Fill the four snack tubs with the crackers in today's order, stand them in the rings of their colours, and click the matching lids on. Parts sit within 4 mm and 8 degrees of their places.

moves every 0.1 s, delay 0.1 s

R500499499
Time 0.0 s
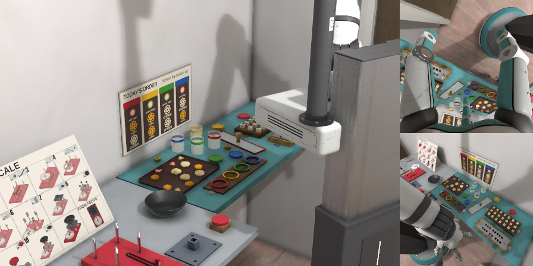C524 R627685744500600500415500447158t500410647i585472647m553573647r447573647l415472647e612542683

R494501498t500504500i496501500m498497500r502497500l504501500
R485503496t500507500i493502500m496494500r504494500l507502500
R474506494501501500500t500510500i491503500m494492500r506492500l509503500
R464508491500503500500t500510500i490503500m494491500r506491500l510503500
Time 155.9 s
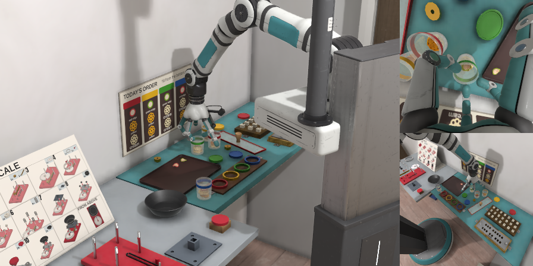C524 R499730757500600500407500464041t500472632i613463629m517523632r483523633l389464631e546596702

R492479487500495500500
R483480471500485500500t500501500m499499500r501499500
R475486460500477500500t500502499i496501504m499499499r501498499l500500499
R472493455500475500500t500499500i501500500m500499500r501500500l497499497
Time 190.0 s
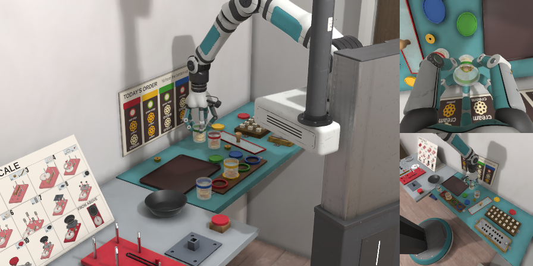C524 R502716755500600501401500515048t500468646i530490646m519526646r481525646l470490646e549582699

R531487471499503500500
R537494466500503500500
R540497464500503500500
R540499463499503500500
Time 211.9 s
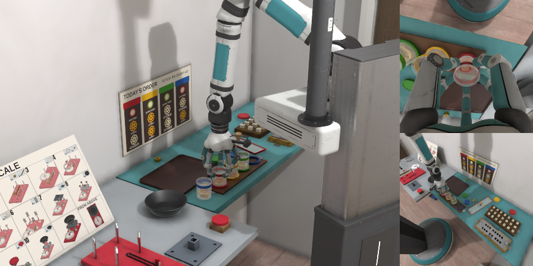C524 R519730688500600500403500477051t500466646i532489646m520527646r480527646l469490646e538568676

Rt500495500l495498500
hold
Ri502499500
Rl499500500
Rm500501500l499500500
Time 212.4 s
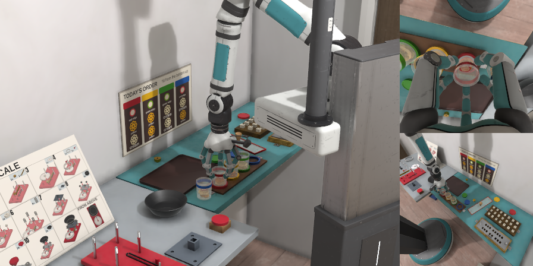C524 R519730688500600500403500477061t500461646i537488646m523531646r477531646l463488647e538568676

Rr500501500
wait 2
R501490499500501501500
R499480497500503501500
R492474487500504500500
R483474477500503500500
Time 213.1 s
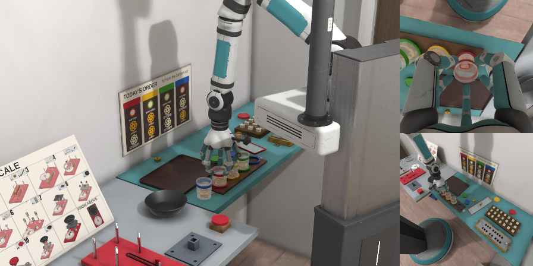C524 R519726687500600500402500479062t500461646i537488646m523532646r477532646l463488647e540564674

R477480469500503500500
R476489467500503500500
R481495474
R488497483
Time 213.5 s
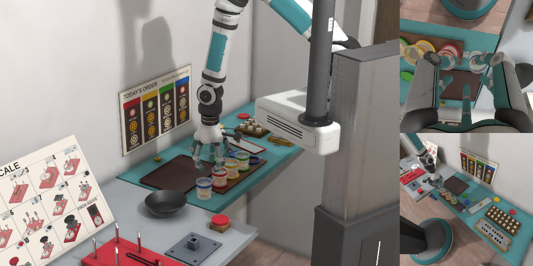C524 R508718673500600501401500484062t500461646i537488646m523532646r477532646l463488647e538558660

R494498491
hold
hold
hold
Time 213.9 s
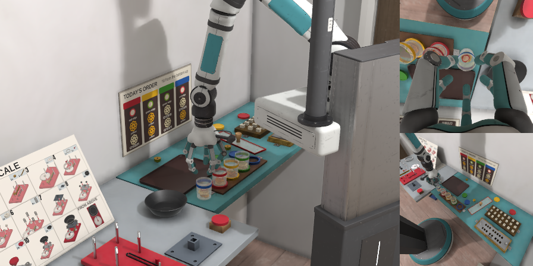C524 R506717670500600500401500484062t500461646i537488646m523532646r477532646l463488647e538558658

hold
R501510499
R501520499
R501525500
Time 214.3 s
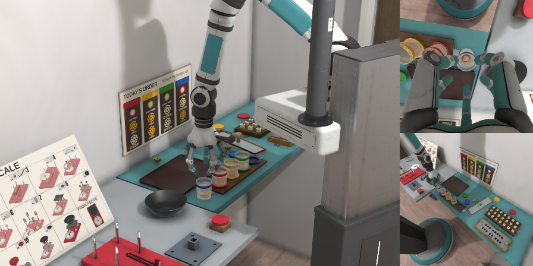C524 R506719670500600500401500484062t500461646i537488646m523532646r477532646l463488647e537560659

R501525500
R502520500
R502513499
R501506500
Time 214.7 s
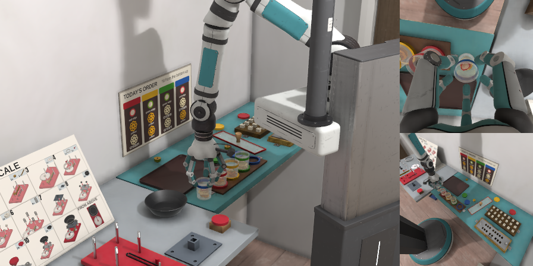C524 R506731670500600500401500484062t500461646i537488646m523532646r477532646l463488647e530570661

hold
hold
hold
R502499499t500503500i497501500m498498500r501498500l503501500
Rt500504500i496501500m498496500r503495500l505502500
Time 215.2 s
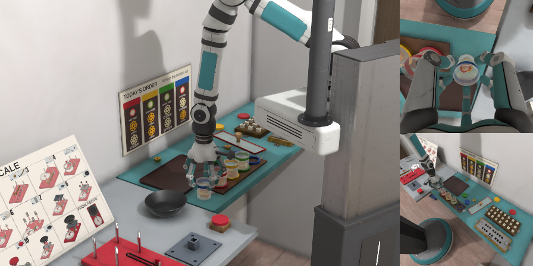C524 R506732670500600500401500484061t500462646i537488646m523531646r477531646l463488647e530570661

Rt500504500m498496500
R501499500t500504500i496501500m498496500l505502500
Rt500504500i496501500m497497500r502497500l505502500
Rt500504500i496501500m497497500r502497500
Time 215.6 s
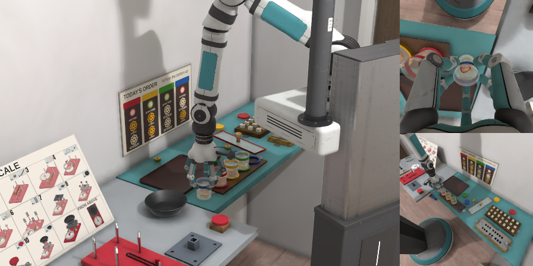C524 R506732670500600500401500484051t500467646i532489646m520527646r480527646l469490647e530570661

Rt500499500i500501500m499500500r501500500l501500500
Rt500502499i496502498m497496498r503496498l505501498
Rt500503499i495502498m497495498l506502498
Rt500504499
Rl505502498
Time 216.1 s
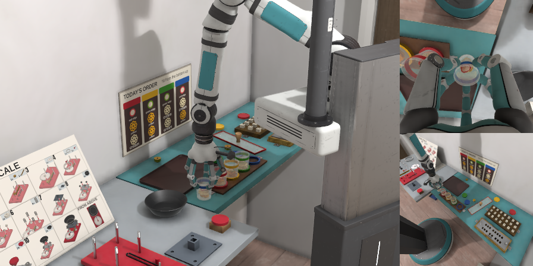C524 R506732670500600500401500484048t500468646i531490646m519526646r481526646l470490647e530570661

hold
hold
R501492500m496496498
R501485500
R501478500499502500500
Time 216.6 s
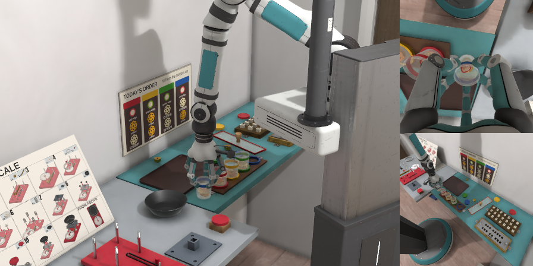C524 R506730670500600500401500484048t500468646i531490646m519526646r481526646l471490646e530569661

R502474500499503500500
R504470503500504500500
R506468507500506500500
R510471512500506500500
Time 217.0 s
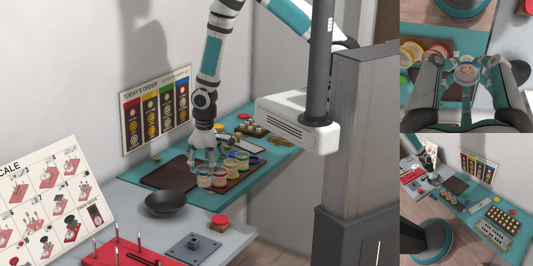C524 R507718671500600500401500489048t500468646i531490646m519526646r481526646l470490646e537560660

R513475517500506500500
R519481524500506500500
R524487531500506500500
R528494537500506499500
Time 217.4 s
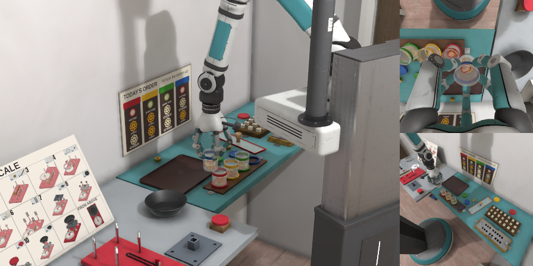C524 R513708680499600500400499499048t500468646i531490646m519526646r481526646l470490646e546552662

R530497540500506499500
R531499541501506500500
R532499542501506500500
R532499542500506500500
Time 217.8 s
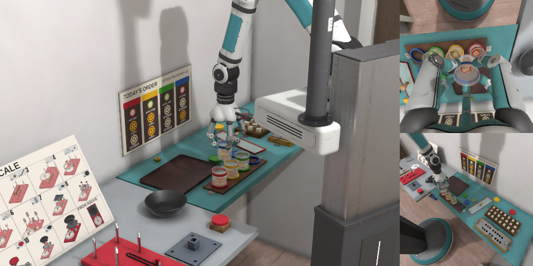C524 R528707700500600499400500509048t500468646i531490646m519526646r481526646l470490646e557550675

R531499541500506500500
R531500541501506500500
R531500541501506499500
R529501538501506499500
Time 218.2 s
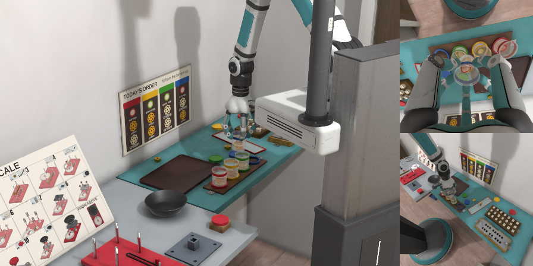C524 R539708716499600499402500517048t500468646i531490646m519526646r481526646l470490646e563551683

R527504535501505500500
R522508529501504500500
R518512522500504500500
R512515514
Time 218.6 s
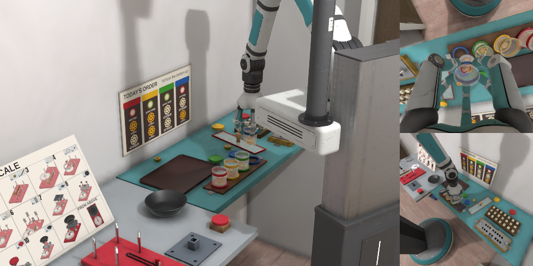C524 R550711732499600499403500525048t500468646i531490646m519526646r481526646l470490646e571556694

R507517508
R503515503
R501511500
R501506500
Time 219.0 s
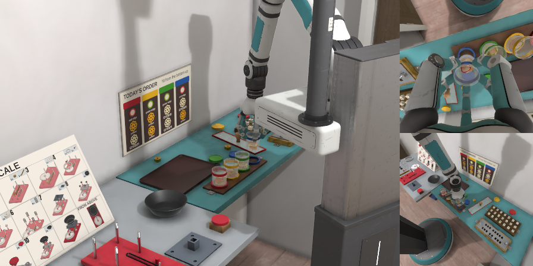C524 R552718734500600499403500526048t500468646i531490646m519526646r481526646l470490646e571561698

hold
hold
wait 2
R500507499
R501515499
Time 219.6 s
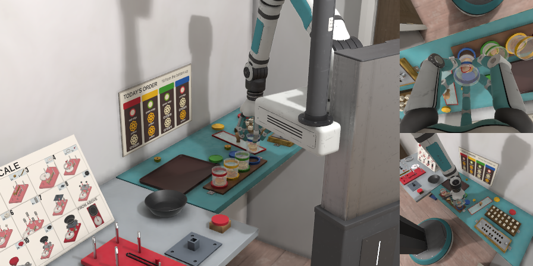C524 R552719734500600500403500526048t500468646i531490646m519526646r481526646l470490646e570563699

R501519500m497496499r504497499l505503498
R501518500
R501514499
R501510499501501500500
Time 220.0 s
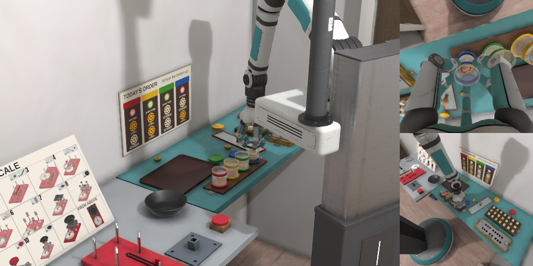C524 R552727734500600499403500526048t500469646i531490646m519526646r482526646l470491646e568569703

R501505499
hold
hold
R501501499t500502499i497502499m497497499r502497499l504501499
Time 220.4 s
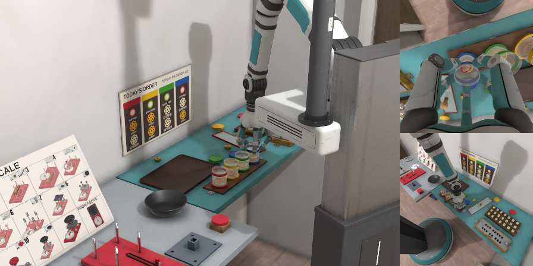C524 R552729734500600500404500526048t500469646i531490646m519526647r482526646l470491646e567570704

R501502499t500501500i499501500m499499500r501499500l501500500
R501501500t500499500i501500500m500501500r500501500l499500500
R501500500r500501500
Rt500499500i501499500m501501500r499501500l499500500
Rt500499500i501499500r499501500l499500500
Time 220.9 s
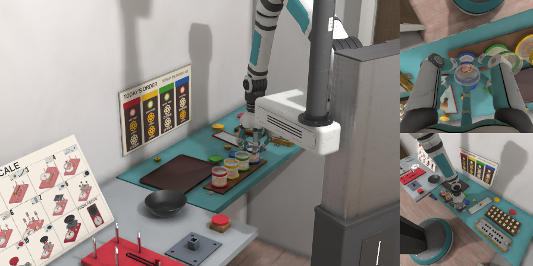C524 R552730734500600500404500526050t500468646i532490646m520528647r481527647l469490647e567571704

Rt500497500i503499500m502502500r498503500l497499500
Rt500495500i504499500m503504500r497504500l494498500
Rm502503500l495498500
Rt500497500i502499500r498502500
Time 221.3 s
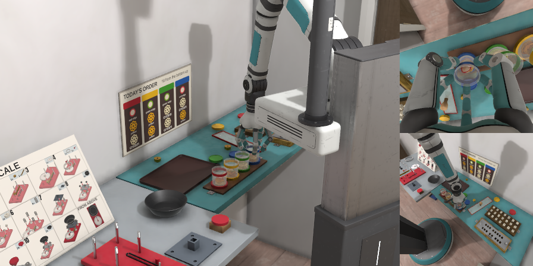C524 R552730734500600500404500526059t500463646i536489646m522531647r479531647l465489647e567571704

hold
hold
R501491499500494500500t500499500i501500500r499500500
R499482500500489500500t500496500i504499500m502503500r497503500l496498500
R492475504500488500500t500495500m503504500
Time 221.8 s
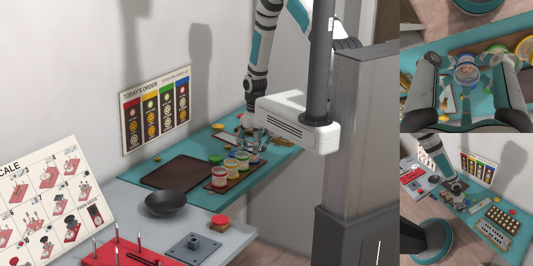C524 R552728734500600500402500521061t500461646i537488646m523531647r477531647l464488647e568568702

R483473508500488500500r498503500
R474481514500488500500i502499500
R470492516500488500500l499500500
R476500513
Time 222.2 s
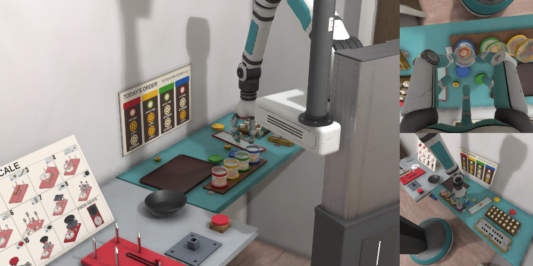C524 R545719738500600500400500505069t500457646i540487646m525535647r475534647l460487647e566565699

R485501508500498500500
R493501503
hold
R501499500
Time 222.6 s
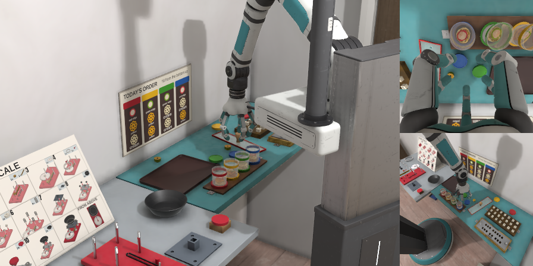C524 R537720742500600500400500498070t500457646i541487646m526535647r475534647l459487647e563568699

hold
hold
R506500492t500496500i504499500m502503500r498503500l496499500
R511500482t500493500i507498500m504506500r496506500l493498500
R517500470500501500500t500490500i510497500m506508500r494509500l490497500
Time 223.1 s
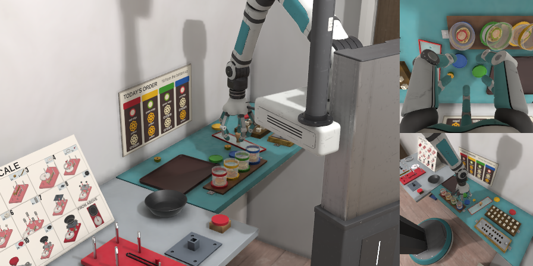C524 R538720740500600500400500498073t500455646i542486647m526536647r474536647l458486647e563566698

R521501461500503500500t500489500i511496500m507509500r493510500l489496500
R524502457500503500500t500489500i511496500m507510500r493510500l488496500
R525503455499503500500t500489500i512496500m507510500r493510500l488496500
R524503457499503500500t500489500i512496500m507510500r493510500l488496500
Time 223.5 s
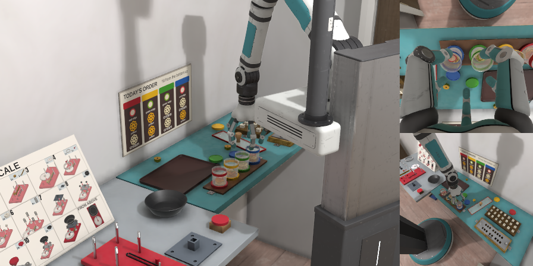C524 R547721723500600500400500502099t500442646i554482647m534546647r467546647l445482647e565561694

R522503461500503500500t500492500
R516505470t500495500
R511506481r498502500
R506504491
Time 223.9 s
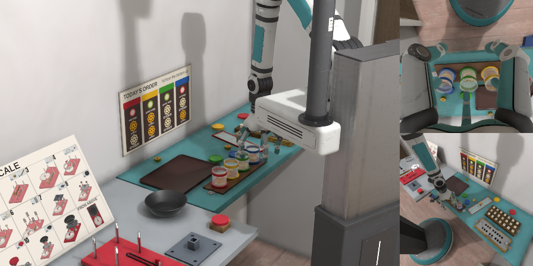C524 R555722709500600500400500505118t500433646i564479647m539554647r461554647l436479647e565559693

hold
hold
hold
R501506500
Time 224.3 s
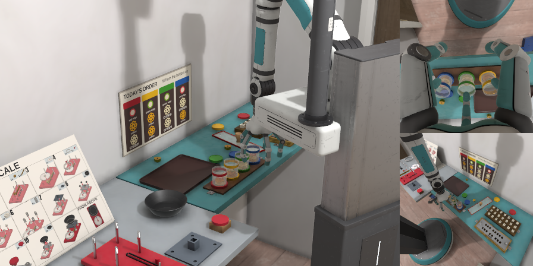C524 R556723706500600500400500505119t500432647i564479647m540554647r460555647l436479647e564560693

R502513499
R502516499
R502515499
R502512499
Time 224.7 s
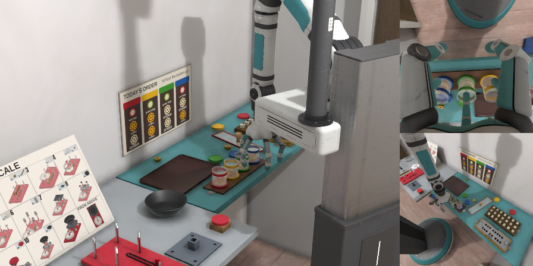C524 R556729706500600500400500505119t500432647i564479647m540554647r460555647l436479647e563564696

R501509500
R501505499
hold
R500500500
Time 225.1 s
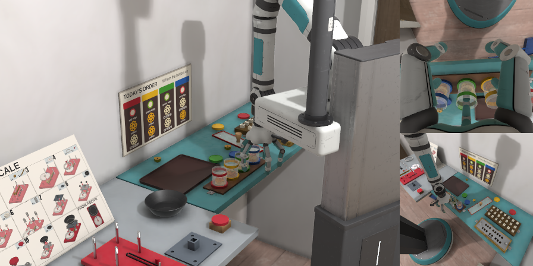C524 R556733706500600500400500505120t500432647i564479647m540554647r459555647l436479647e561568699

R500500501
R500500502
R500500501r501499500
R500499501
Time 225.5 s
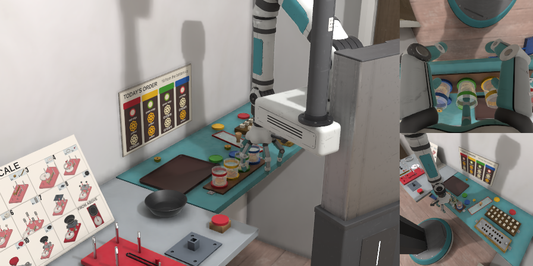C524 R556733707500600500400500505120t500432647i564479647m540554647r460555647l436479647e561568699

R501498500
R501494500
R501488499
R502481498
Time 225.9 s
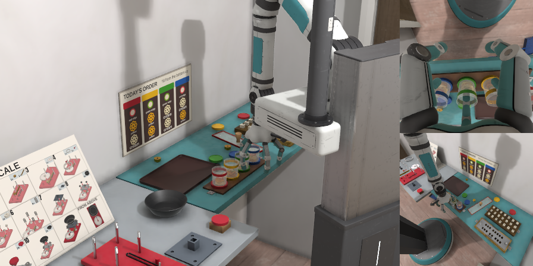C524 R555730707500600500400500505119t500432647i564479647m540554647r460555647l436479647e562566697

R502477498
R502482500
R501490500
R501497500
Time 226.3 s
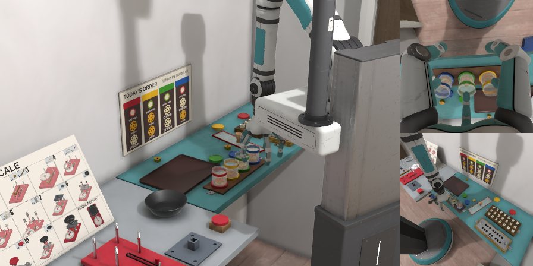C524 R556723707500600500400500505119t500432647i564479647m540554647r460555647l436479647e564560693

R501501500
hold
hold
hold
R494496501t500504500i497501500m499498500r502497500l502501500
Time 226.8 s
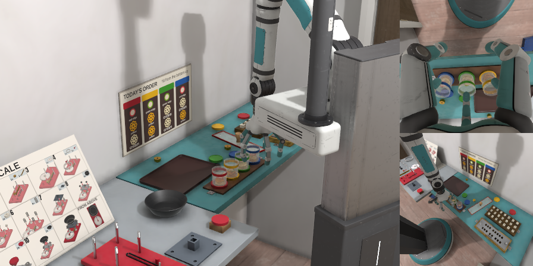C524 R556723707500600500400500505119t500432647i564479647m540554647r460555647l436479647e564560693

R486492503t500507500i494502500m497496500r504495500l506502500
R481492505500501501500t500510500i490503500m495493500r506492500l509503500
R478494506t500510500i489504500m494491500r507491500l511503500
R476495507500502500500i489504500m493491500r507490500l511504500
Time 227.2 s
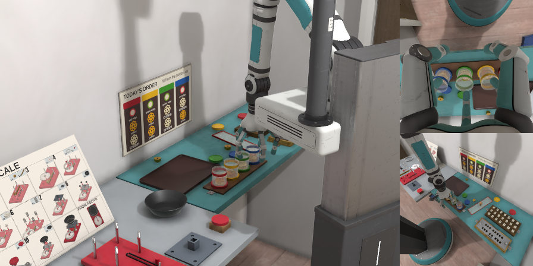C524 R549721708500600500400500506105t500440647i558481647m536550647r464549647l442481647e562559690

R476495506500503500500t500505500i489504500m493491500r507490500l511504500
R477495506500503500500t500505500i489504500m493491500r507490500l511504500
R477495507500503500500t500507500i489504500m493491500r507490500l511504500
R477496507500503501500t500509500i495501500m494491500r503496500l506502500
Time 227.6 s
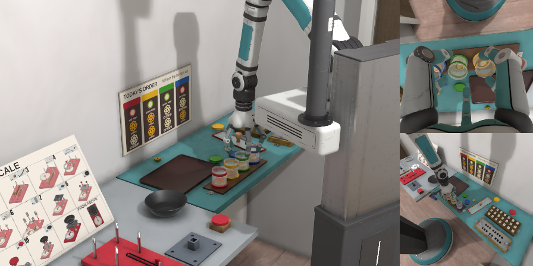C524 R538719711500600500401500510083t500447647i545486647m529539647r473538647l454485647e557559687

R477496506500503501500t500511500i495501500m496495500r503496500l505502500
R477496506t500501500m498497499r502498499l503501499
R477496507500501500500t500503499i491503498m495494498r506492498l509503498
R477495507t500502500i498501500m499499500r501499500l503500500
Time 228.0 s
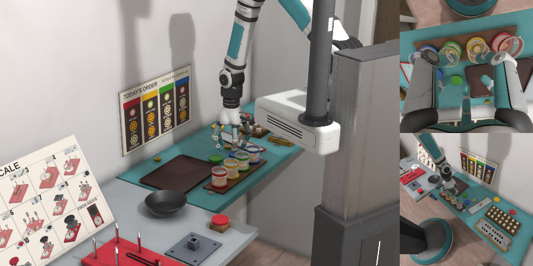C524 R529718714500600500401500513067t500457647i540487647m524533647r476533647l460487647e555560686

R477495506t500502500i499501500m499499500l501500500
R480496506t500505499i496502499m497496499r502497499l504501499
R484497505t500501500i501500500m501501500r499501500l499500500
R491498503t500501500i499500500m500499500r501499500l501500500
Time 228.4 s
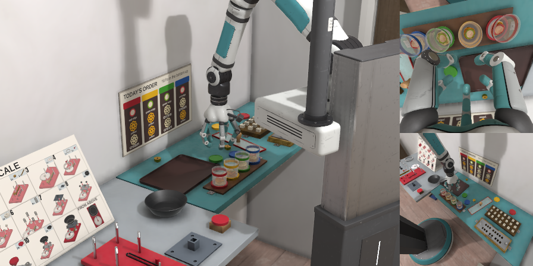C524 R518716717500600500401500514062t500458646i536489646m522530646r478531646l464488646e551562685

Rt500501501i503499501m502503501r498503501l497499501
hold
hold
Rm501501500
hold
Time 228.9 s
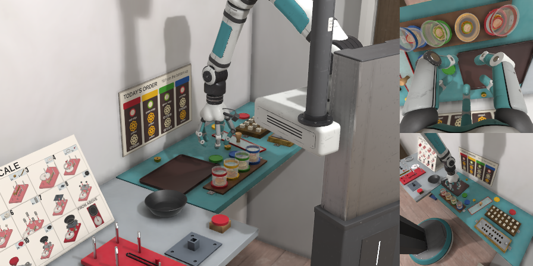C524 R516716718500600500401500514063t500461647i537488647m523532647r477532647l463488647e550563685

hold
R502500507500503500500t500497500i503499500m502503500r498502500l497499500
R502501516500506500500t500496500i504499500r498503500l496499500
R504503527500506500500
R505505534500506500500i502499500
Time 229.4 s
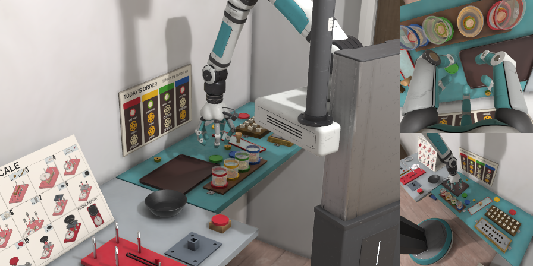C524 R516716723500600500402500519068t500458647i540487647m525534647r476534647l460487647e551564686

R505505537500506500500
R505505534500506500500
R504503527
R503501518
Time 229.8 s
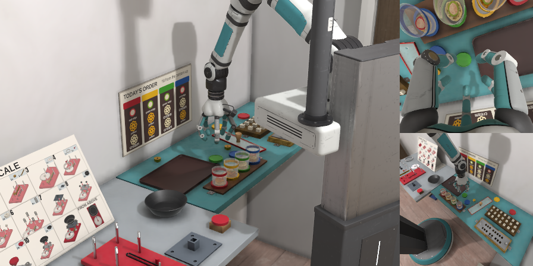C524 R518719738500600499404500528070t500457647i541487647m525535647r475535647l459487647e553570694

R502500508
R502500502
hold
hold
hold
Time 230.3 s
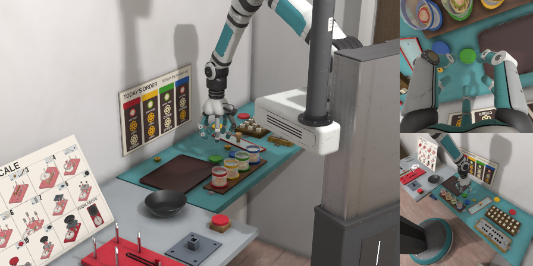C524 R518720741500600500404500528070t500457647i541487647m525535647r475535647l459487647e554573696

R501508500
R502520500
R502532499
R502538500
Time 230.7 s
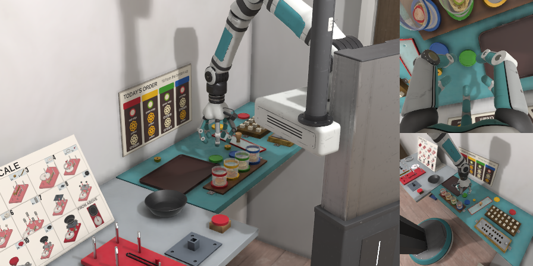C524 R518728741500600500404500528070t500457647i541487647m525535647r475535647l459487647e552579699

R501535500
R501527499
R502519499
R502512499
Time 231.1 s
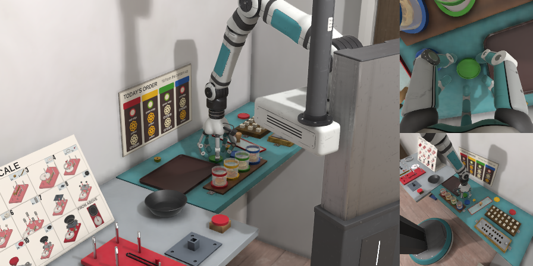C524 R518741741500600500404500528070t500457647i541487647m525535647r475535647l459487647e549589702

R501506500
hold
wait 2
Rt500504500i496501500m498497500r502497500l503501500
Rt500507500i493502500m496494500r504494500l507502500
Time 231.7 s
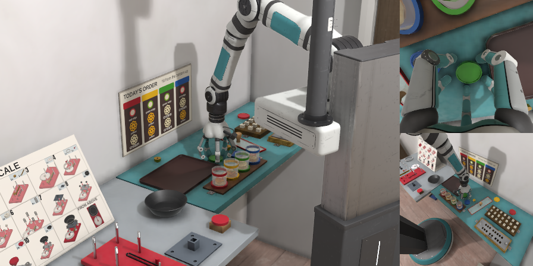C524 R518743742500600500404500528070t500457647i541487647m525535647r475535647l459487647e549591702

Rt500510500i490503500m494491500r506492500l510503500
Rt500505500m496494500
Rt500504498i494502498m496495498r503495498l505502498
Rt500502500i499500500m499499500r500499500l501500500
